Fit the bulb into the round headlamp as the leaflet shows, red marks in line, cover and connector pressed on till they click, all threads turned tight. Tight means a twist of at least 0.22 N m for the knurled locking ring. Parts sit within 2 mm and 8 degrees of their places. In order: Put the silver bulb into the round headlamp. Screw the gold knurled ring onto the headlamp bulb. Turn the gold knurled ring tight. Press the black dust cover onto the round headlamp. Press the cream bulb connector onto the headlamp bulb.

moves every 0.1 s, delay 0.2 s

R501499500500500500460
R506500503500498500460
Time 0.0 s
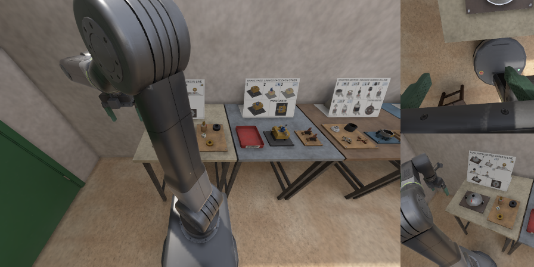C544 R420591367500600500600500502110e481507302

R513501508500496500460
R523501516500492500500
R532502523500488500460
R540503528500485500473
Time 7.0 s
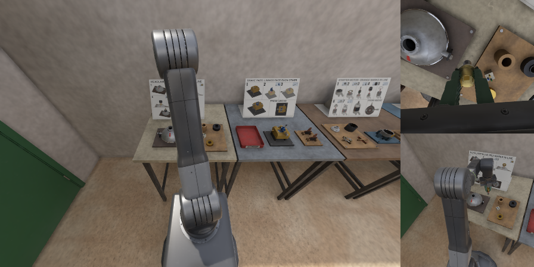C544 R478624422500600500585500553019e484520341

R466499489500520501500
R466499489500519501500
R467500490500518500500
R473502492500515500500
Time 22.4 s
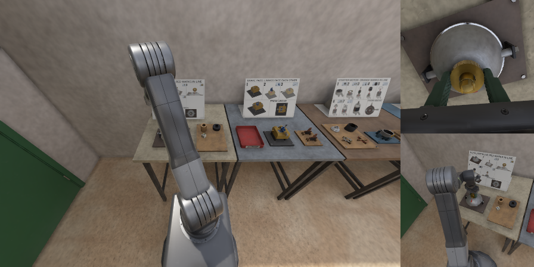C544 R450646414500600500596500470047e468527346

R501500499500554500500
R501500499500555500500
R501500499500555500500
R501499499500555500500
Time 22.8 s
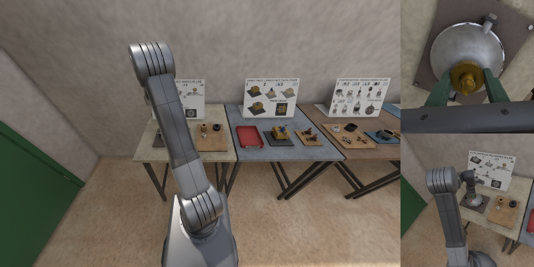C544 R450647414500600500545500410047e468527346

R501499499500555500500
R501499499500554500500
R501499499500551500500
R501499499500532500500
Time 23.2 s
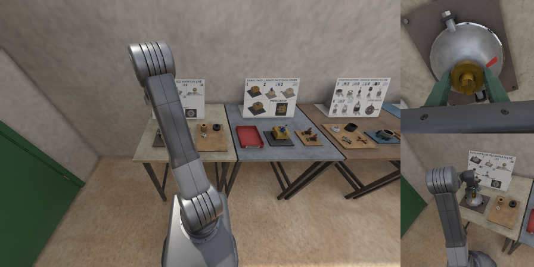C544 R450647413500600500465500406047e468527346

R501499499500512500500
hold
hold
R501499499500500500512
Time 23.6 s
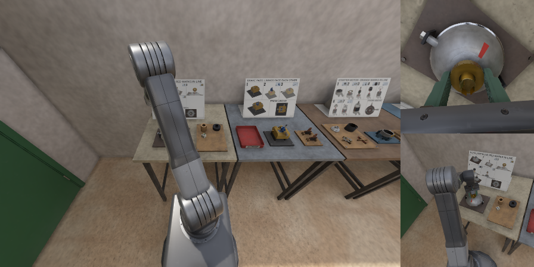C544 R450647413500600500425500434047e468527346

hold
hold
hold
R500499499500498500500
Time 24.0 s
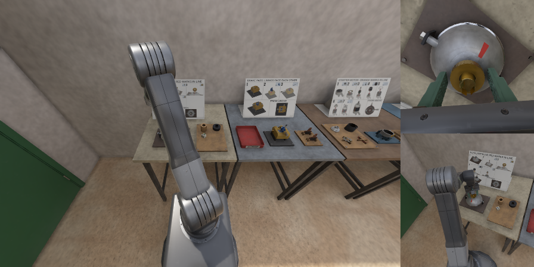C544 R450647413500600500425500434059e468527346

R500500499500492500500
R501500499500483500500
R501500499500469500500
R501499499500456500500
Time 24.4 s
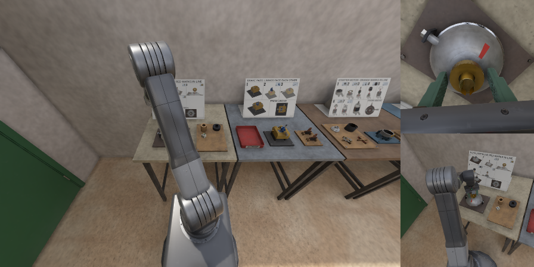C544 R450647413500600500431500428059e468527346

R501499499500450500500
R501499499500449500500
R501499499500449500500
R501499499500449500500
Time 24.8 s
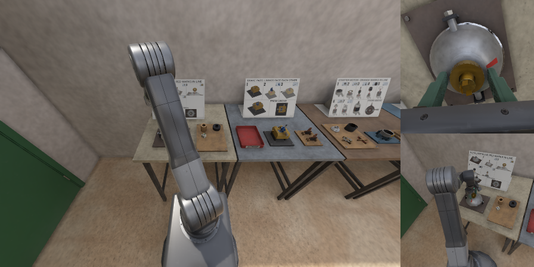C544 R450647413500600500488500401059e468527346

R501499499500449500500
R500500499500449500500
R500500500500448500500
R501499499500448500500
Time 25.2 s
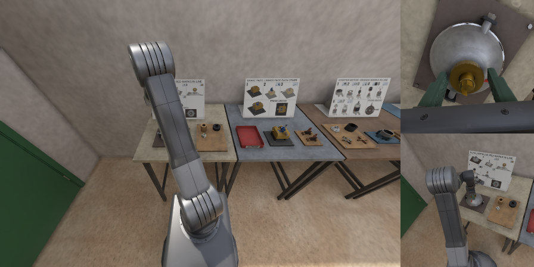C544 R450647413500600500560500420059e468527346

R501499499499449500500
R501499499499449500500
R501499500500449500500
R501499499500449501500
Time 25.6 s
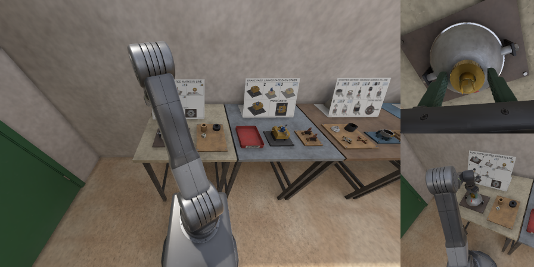C544 R450647413500600500599500484059e468527346

R501499499500449500500
R501499499500449500500
R500499499500449500500
R501499499500452500500
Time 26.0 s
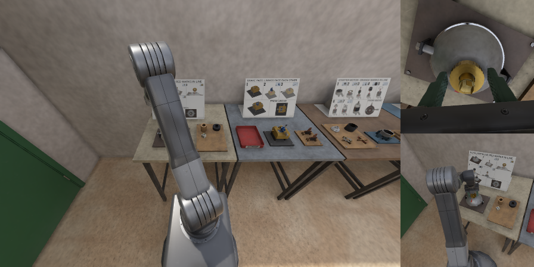C544 R450647414500600500583500556059e468527346

R501500499500470500500
R501500499500489500500
hold
R501499499500500500460
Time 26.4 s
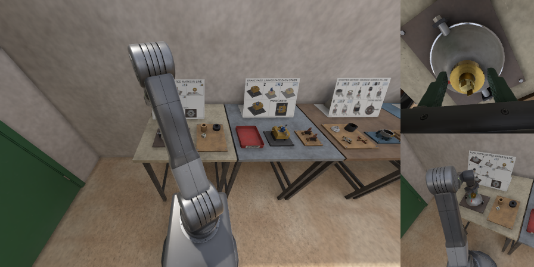C544 R450647413500600500541500591059e468527346

R501499499500501500460
R500499499501501500460
R500499499501500500460
R500499499500503500490
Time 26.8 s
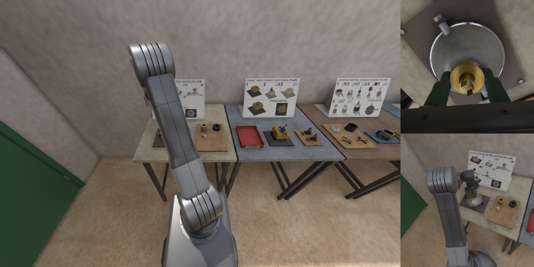C544 R450647413500600500541500591048e468527346

R501499499500522500490
R501499499501542500490
R501499499501552500500
R501499499501553500500
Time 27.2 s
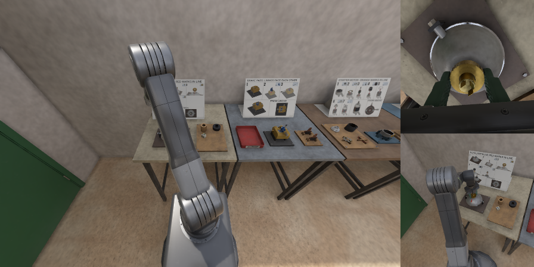C544 R450647413500600499560500580047e468527346

R501499499501553500500
R501499499500553500500
R501499499500553500500
R501498499500554500500
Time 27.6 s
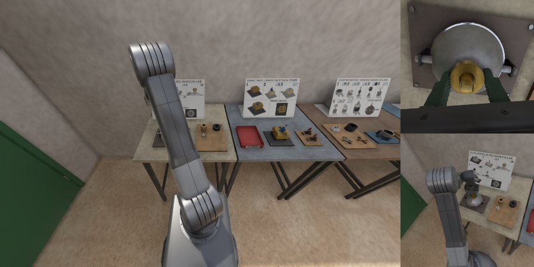C544 R450647413500600500599500515047e468527346

R501498499500554500500
R501498499500553500500
R501498499500553500500
R501498499500553500500
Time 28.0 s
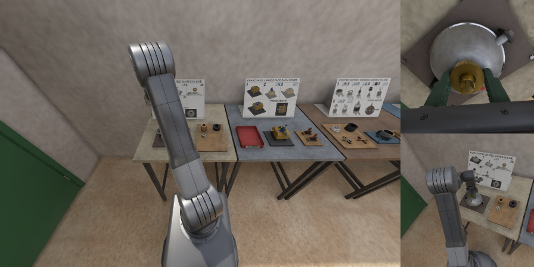C544 R450647413500600500580500439047e468527346

R501498499500553500500
R501498499500554500500
R501498499500554500500
R501498499500553500500
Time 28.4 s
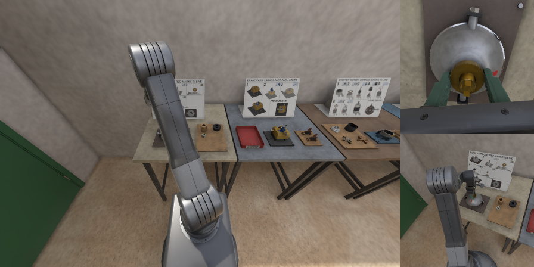C544 R450647413500600500513500401047e468527346

R501498499500553500500
R501498499500550500500
R501498499500531500500
R501498499500511500500
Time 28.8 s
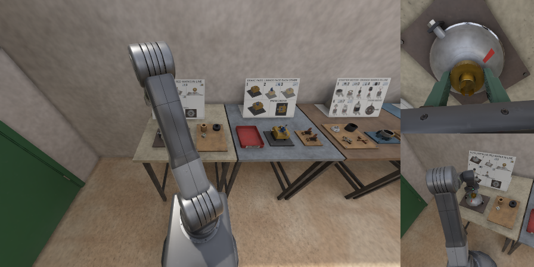C544 R450647413500600500439500421047e468527346

R501498499500502500500
hold
R501498499500500500512
hold
hold
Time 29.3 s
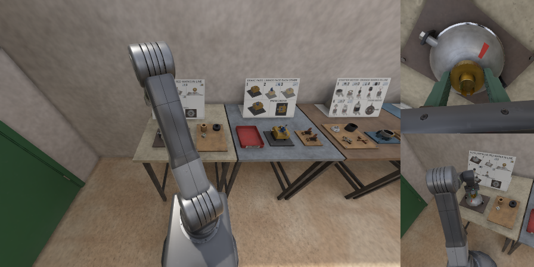C544 R450647413500600500425500434047e468527346

hold
R501499499500499500500
R501500499500492500500
R501500499500483500500
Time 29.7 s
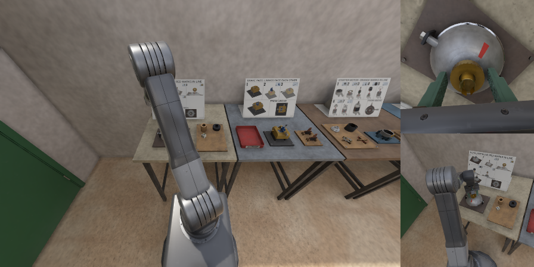C544 R450647414500600500425500433059e468527346

R500500499500468500500
R500500499500455500500
R501499499500449500500
R501499499500447500500
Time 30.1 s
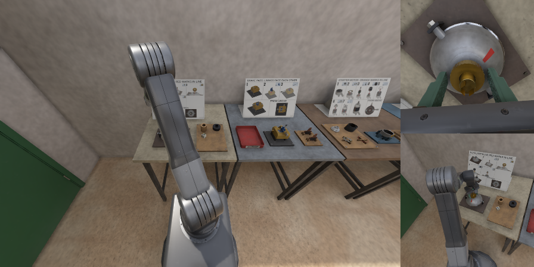C544 R450647414500600500453500412059e468527346

R501499499500447500500
R501499499500447500500
R501499499500447500500
R501499499500447500500
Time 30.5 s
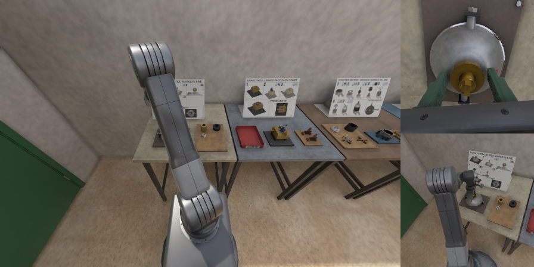C544 R450647413500600500529500404059e468527346

R501499499500447500500
R501499499500448500500
R501500499499448500500
R500500499499447500500
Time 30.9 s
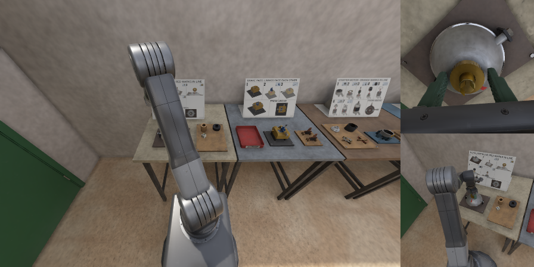C544 R450647413500600500588500453059e468527346

R500499499500447500500
R501499499500447500500
R501499499500447500500
R501499499500448500500
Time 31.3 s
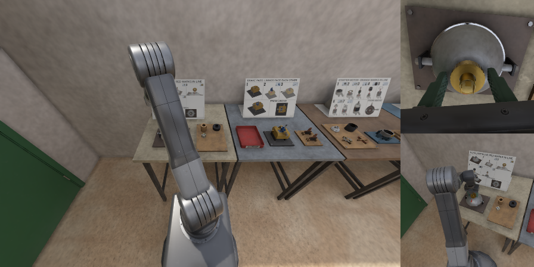C544 R450647413500600500596500529059e468527346

R501499499500448500500
R501499499500451500500
R501499499500469501500
R501499499500488501500
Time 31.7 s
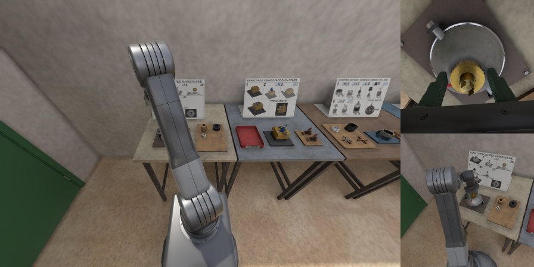C544 R450647413500600500548500588059e468527346

hold
R500499499500500500460
R500499499500501500460
R501499499500501500460
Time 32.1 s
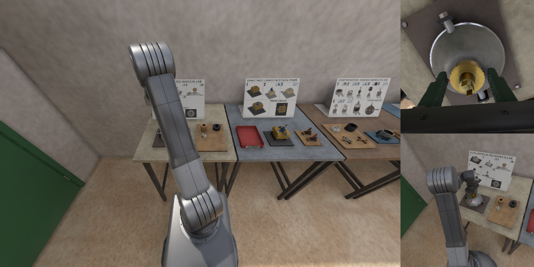C544 R450647413500600500530500595059e468527346

R501500499500500500460
R501500499500503500490
R501500499500522500490
R501500499500542500490
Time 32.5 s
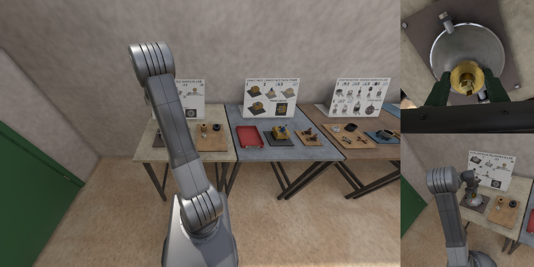C544 R450647413500600500531500595048e468527346

R501500499500551500500
R501499499500553500500
R501499499500553499500
R501499499500553499500
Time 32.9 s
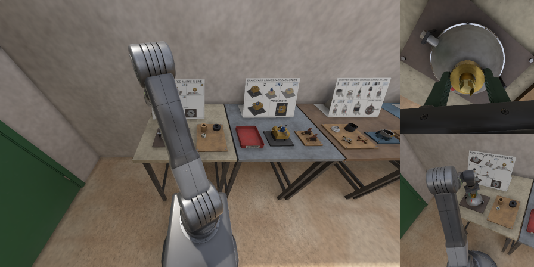C544 R450647414500600500579500561048e468527346

R501499499500553500500
R501499499500553500500
R501499499500553499500
R501499499500553499500
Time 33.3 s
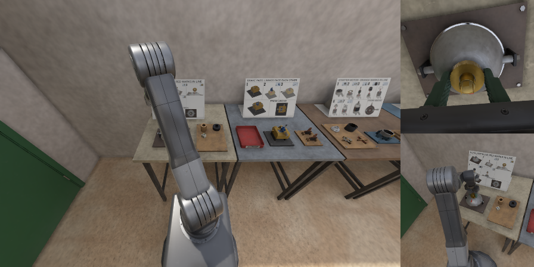C544 R450647413500600500599500486048e468527346

R501499499500553500500
R500499499500553500500
R500499499500553500500
R500499499500553500500
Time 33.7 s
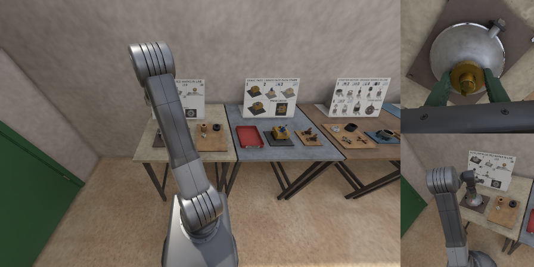C544 R450647413500600500560500420048e468527346

R500499499500553500500
R500499499500551500500
R500499499500545500500
R500499499500538500500
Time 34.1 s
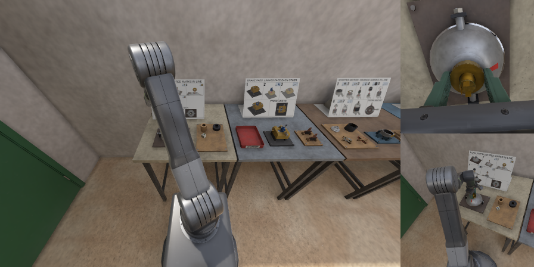C544 R450647413500600500486500401048e468527346

R500499499500531500500
R500499499500524500500
R501499499500514500500
hold
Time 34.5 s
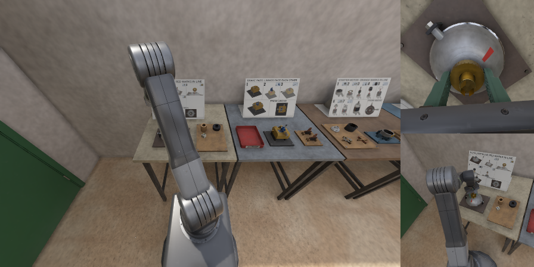C544 R450647413500600500436500423048e468527346

hold
R501499499500501500516
hold
hold
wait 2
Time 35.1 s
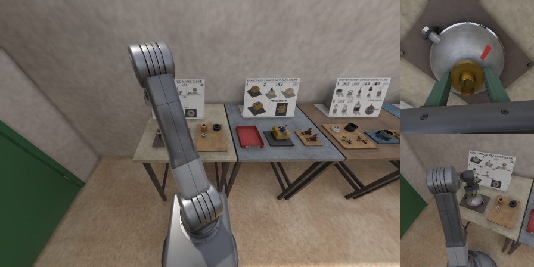C544 R450647414500600500433500426047e468527346

hold
R501497499500500500522
R501490499500496500500
R501481499500491501500
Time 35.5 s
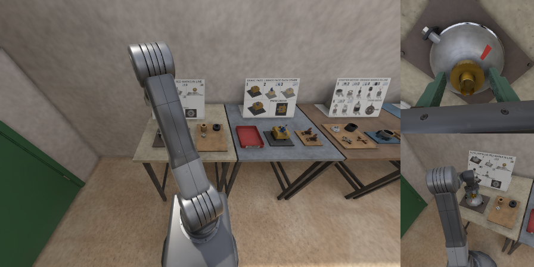C544 R450647414500600500433500426064e468527346

R503473499500486501500
R506468500500484500500
R513473502500484500500
R521481505500484500500
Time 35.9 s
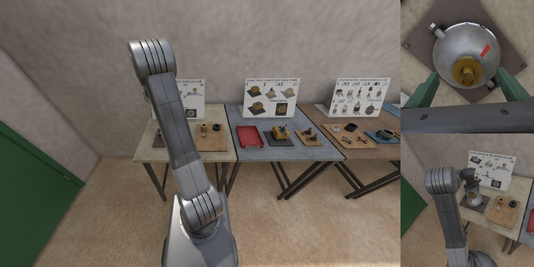C544 R450640413500600500442500418086e470524343

R530491507500483500500
R535497508500482500500
R537501508500481500500
R538502508500481500500
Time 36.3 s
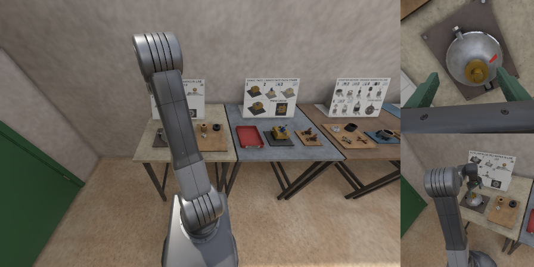C544 R458632416500600500464500407086e475521341

R538502508500481500500
R538501508500480499500
R538501509501480499500
R537502509501481500500
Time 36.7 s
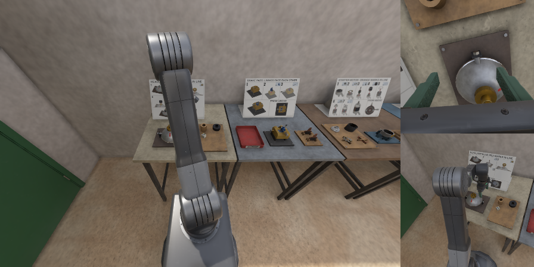C544 R474633420499600500492499400086e482522344

R537502508500481500500
R538502508500481500500
R538502509500481500500
R537501509500481500500
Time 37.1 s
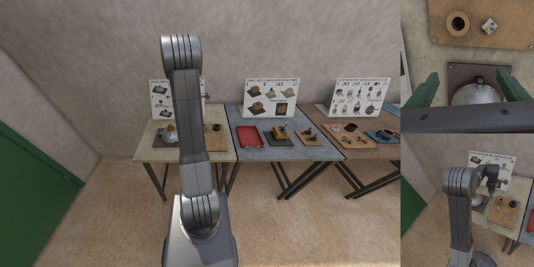C544 R490634424500600500521500402086e488523347

R537501509500480499500
R537502508500480499500
R537503508500481500500
R536505508501481500500
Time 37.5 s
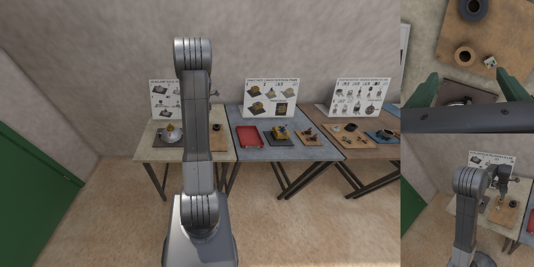C544 R506635428500600500548500413086e495525352

R534511508501482500500
R530518507500485499500
R523527505500491499500
R515531502
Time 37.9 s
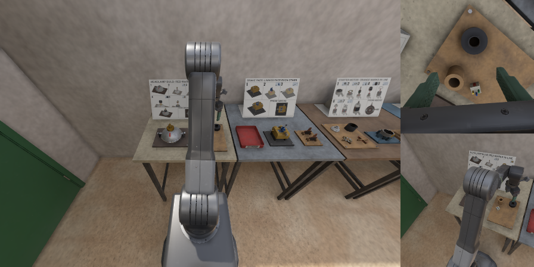C544 R521638432499600500571501430086e502529356

R507526500
R502518500
R500509499500500500500
hold
